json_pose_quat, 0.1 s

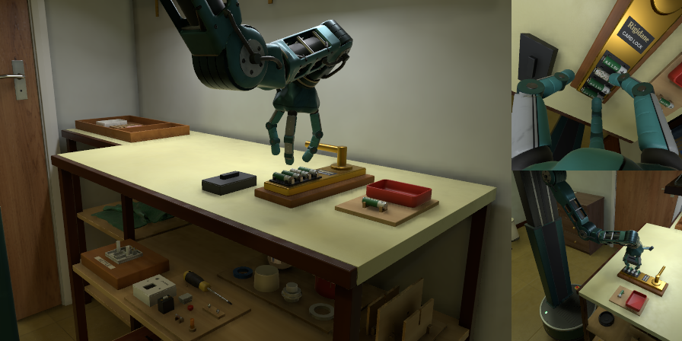R 522 158 92, -1 7 -100, 11 -99 -7, 55, tips 0 -47 153, 27 16 157, -25 14 155. Base. Camera -121 -524 288, 60 76 -24, 78 -62 0
{"arm": {"position": [0.522, 0.158, 0.092], "rotation": [0.036, -0.998, -0.055, 0.003], "gripper": 0.055, "thumb": [0.000, -0.047, 0.153], "index": [0.027, 0.016, 0.157], "middle": [-0.025, 0.014, 0.155]}, "base": [0.000, 0.000, 0.000]}

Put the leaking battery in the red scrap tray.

{"arm": {"gripper": 0.036, "index": [0.014, 0.008, 0.152], "middle": [-0.014, 0.008, 0.152]}}
